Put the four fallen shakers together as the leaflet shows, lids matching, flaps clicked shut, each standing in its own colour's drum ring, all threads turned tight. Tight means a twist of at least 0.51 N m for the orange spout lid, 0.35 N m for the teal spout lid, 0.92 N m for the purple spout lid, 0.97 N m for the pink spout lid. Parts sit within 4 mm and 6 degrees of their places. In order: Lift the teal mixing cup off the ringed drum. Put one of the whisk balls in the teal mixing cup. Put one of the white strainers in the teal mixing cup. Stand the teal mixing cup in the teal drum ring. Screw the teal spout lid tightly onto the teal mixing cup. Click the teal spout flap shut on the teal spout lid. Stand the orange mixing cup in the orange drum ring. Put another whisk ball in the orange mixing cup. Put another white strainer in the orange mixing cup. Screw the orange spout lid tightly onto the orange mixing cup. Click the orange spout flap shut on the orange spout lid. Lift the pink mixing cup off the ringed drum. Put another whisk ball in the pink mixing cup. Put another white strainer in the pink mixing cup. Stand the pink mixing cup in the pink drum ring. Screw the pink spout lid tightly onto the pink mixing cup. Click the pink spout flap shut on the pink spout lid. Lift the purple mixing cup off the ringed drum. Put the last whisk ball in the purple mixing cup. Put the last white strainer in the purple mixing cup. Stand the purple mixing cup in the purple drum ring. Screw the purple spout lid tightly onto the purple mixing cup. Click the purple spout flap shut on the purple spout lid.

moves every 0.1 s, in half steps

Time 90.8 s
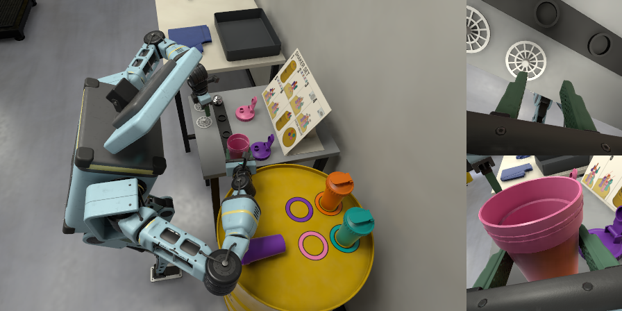C553 R511734432494524597600497507074e499706305 L472747496507600503548499412042e418694550

R496504503 L475598550490480520500
R498502499503502504500 L487584527496490509500e478522505
L496550509
R500500500500500500500
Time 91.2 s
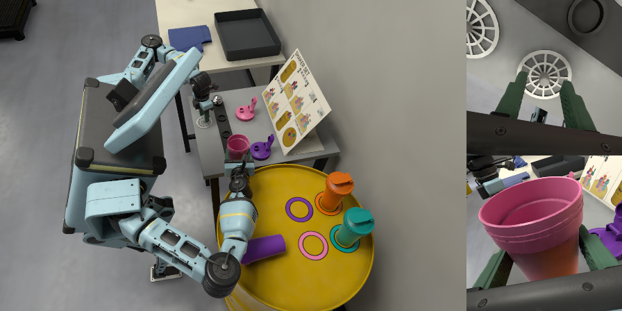C553 R510734432496522598600500504074e498709304 L469762501500600500554500416042e411700551

L500500500
hold
hold
hold
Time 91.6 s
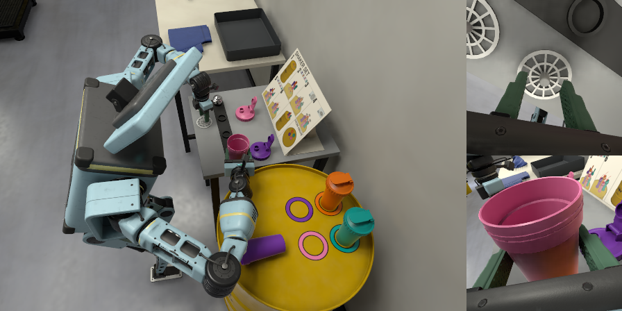C553 R510734433496522598600500504074e498709304 L469761501500600500554500416042e411700551

L501498498
L499498497
hold
hold
hold
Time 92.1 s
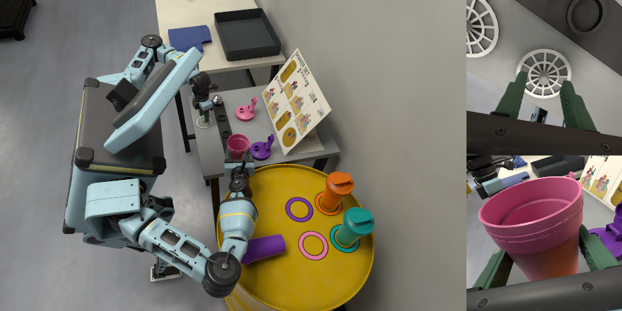C553 R510734433496522598600500504074e498709304 L469761501500600500554500416042e411700551

L498512499
L496524498
L496530498
L499528497500500500460
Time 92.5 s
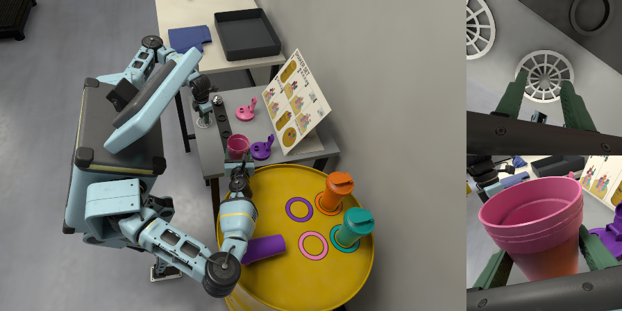C553 R510734433496522598600500504074e498709304 L468764501500600500554500416042e412701551

L501518498500500500460
L500506500500500500465
hold
hold
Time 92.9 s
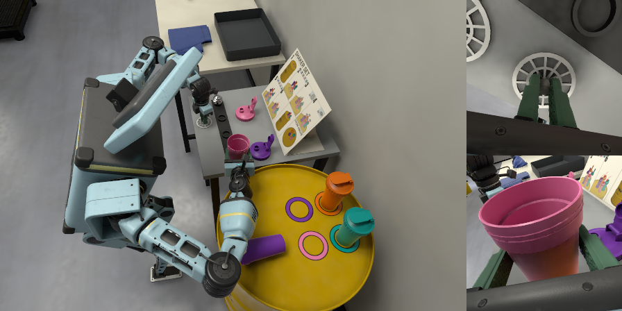C553 R510734432496522598600500504074e498709304 L468768500500600500554500416013e412702551

hold
L501494498
L504464493
L512430481
L527410455501500498500e553462488
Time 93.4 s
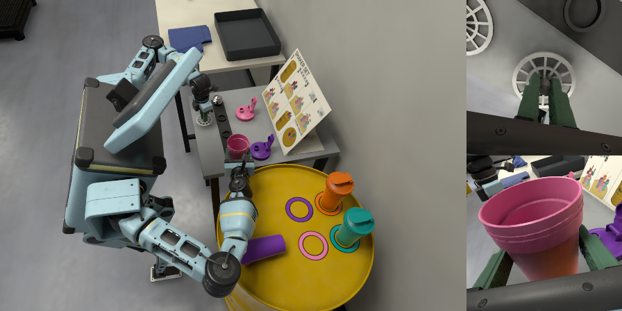C553 R510734433496522598600500504074e498709304 L469762499500600500554500416013e414700551

L542404434504500497500
R501500498 L550406420504500495500
L554412413504500493500
L554416408504500493500e602446441
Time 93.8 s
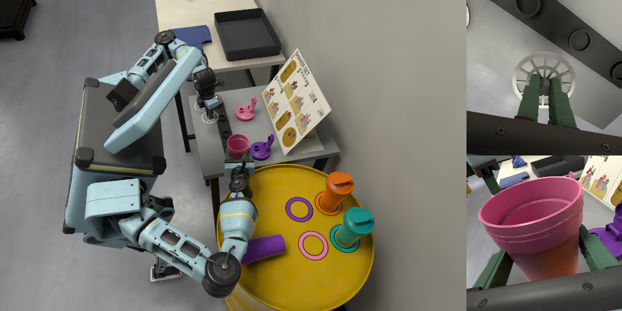C553 R510734432496522598600500504074e498709304 L480740482504600503554500416013e434689544

L555418407504500493500e596440431
L558422406505500494500e589440423
L559424407504500491500e580442415
L558426404504500491500e573446407
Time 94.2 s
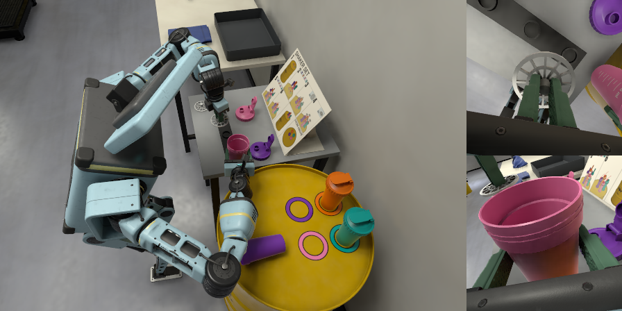C553 R510734432496522598600500504074e498709304 L492722462509599507555501416013e453676527

L559430402504500491500e564450402
L563440399504500493500e557454392
L564456398504502493500
L555488411504502493500
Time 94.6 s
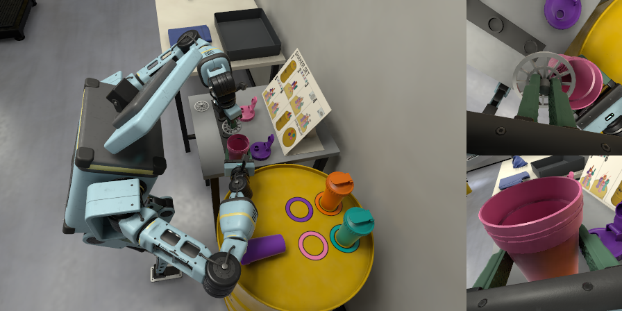C553 R510734432496522598600500504074e498709304 L504710443514599509555500416013e466667504

L542514434504500493500
L526518466
hold
hold
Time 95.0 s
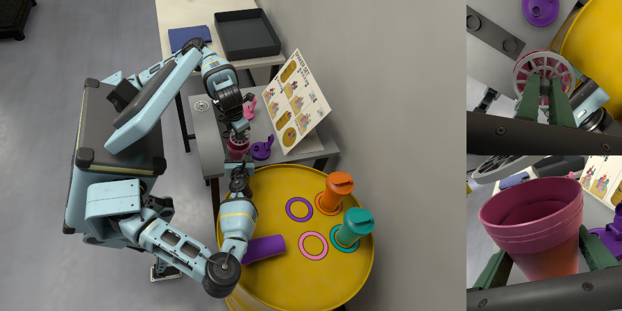C553 R510734432496522598600500504074e498709304 L512711431517598512554500416013e471667494

hold
hold
hold
L496520498501500498500
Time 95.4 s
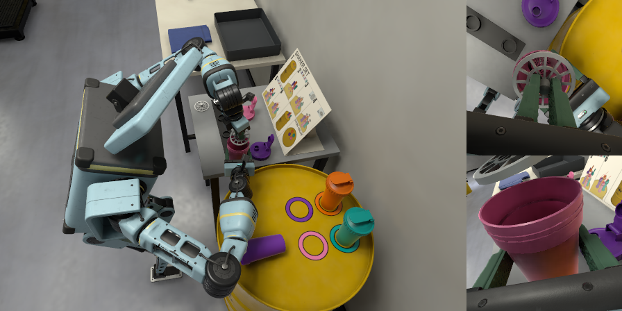C553 R510734432496522598600500504074e498709304 L511712431518598511554500416013e470667494

L492536498502500496500
L492536498
L495524497500500500500
L496520498498500504500
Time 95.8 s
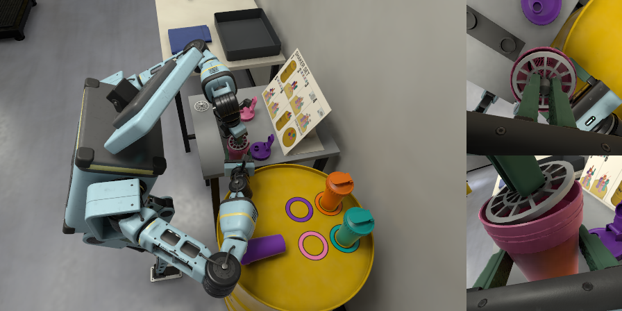C553 R510734432496522598600500504074e498709304 L510718431519597512554500416013e471670495

L498520499494500508500
L500520500490500515500
L502518501488500519500
L502516501487500518500
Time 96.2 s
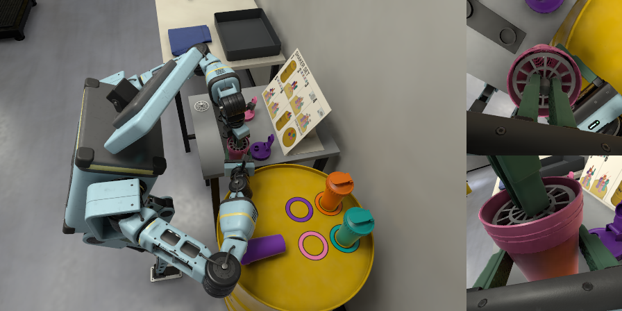C553 R510734432496522598600500504074e498709304 L510723430507600505554500416013e473674496

L502510501488500516518
hold
L500502500
hold
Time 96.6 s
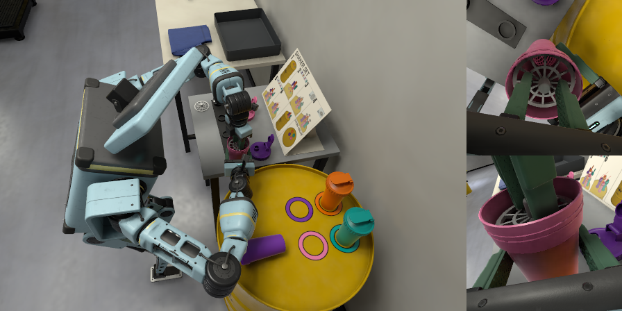C553 R510734432496522598600500504074e498709304 L510724431502600501554500416031e473677497

L500496500
L499466502e493474496
L500440509500494500540
L504446551500466500540
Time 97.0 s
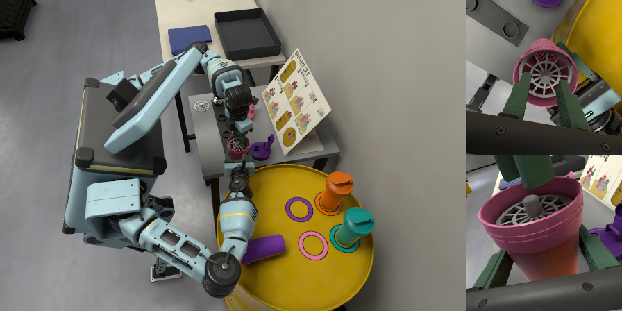C553 R510734432496522598600500504074e498709304 L510716432502600501558500419040e472673497

L510472594499436502540
L512502615499410502540
L513524614499396502540
L511536608500392500534e459512569
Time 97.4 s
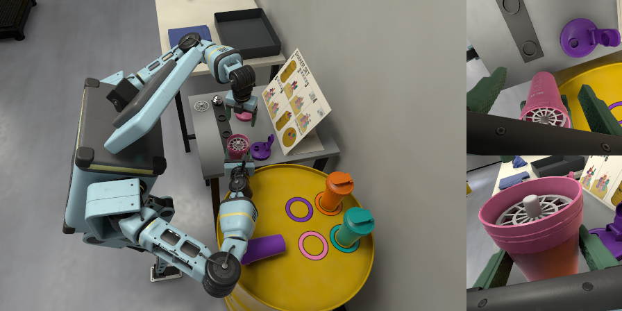C553 R510734433496522598600500504074e498709304 L513717456500600501597500475098e465673511

L510540607500390500500e457510564
L511542605498390499500e458512558
L511546605498390499500
L511546604500390500500
